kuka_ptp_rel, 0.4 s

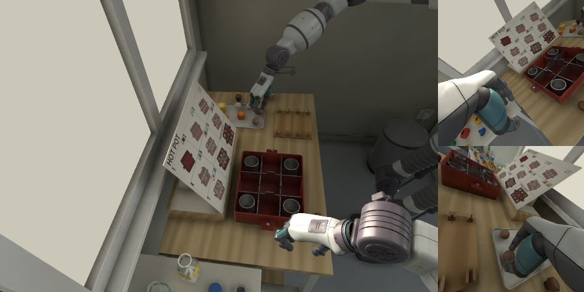R joints 89 54 -99 93 88 -26 -17, 717 -214 38, 4 5 -100, 62 78 6, 13, tips 21 35 153, 23 81 155, 9 55 88. L joints -2 66 23 117 68 -63 2, 549 514 214, 0 0 -100, -97 25 0, 44, tips 21 -26 153, 30 -90 155, 6 -90 154. Torso joints 507. Base. Camera 654 819 928, 18 -64 -74, -98 -18 -9

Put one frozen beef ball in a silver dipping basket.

R: PTP_REL {A1 2.37, A2 1.12, A3 1.02, A4 3.26, A5 -2.10, A6 -2.94, A7 3.93}
R: GRIP(9.9)
L: PTP_REL {A1 -0.11, A2 -0.08, A3 0.13, A4 0.01, A5 0.02, A6 -0.02, A7 -0.09}
